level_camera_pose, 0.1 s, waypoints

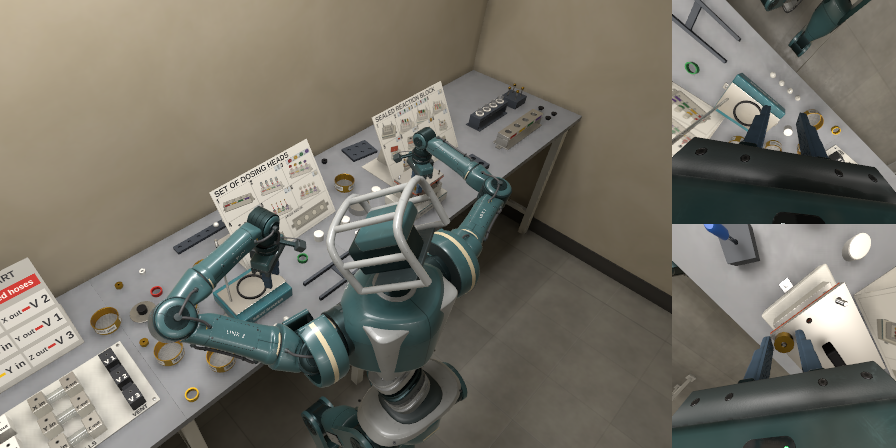R 295 1131 1327, 0 100 0, -31 0 95, 33. L -169 1003 803, 0 100 1, -30 1 -96, 37. Base. Camera 2094, 0 71 71, 100 0 0
R574783582500600500469500595033 L458751451500600501470501404037 B500500500

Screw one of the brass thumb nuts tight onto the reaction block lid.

R574783582500600500427500568033
